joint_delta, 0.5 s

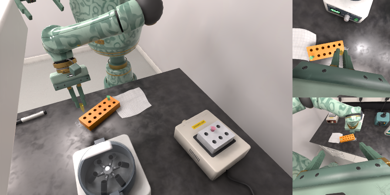R joints 72 41 -48 133 -122 83 -11, 377 -28 334, 25 75 -62, 95 -30 2, 110. L joints 90 26 -101 84 -142 101 80, 557 181 107, 22 26 -94, 76 -64 1, 12. Torso joints 411. Camera 870 557 540, -67 -28 -69, -36 93 -2

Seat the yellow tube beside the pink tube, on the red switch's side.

L568656495582533514403496
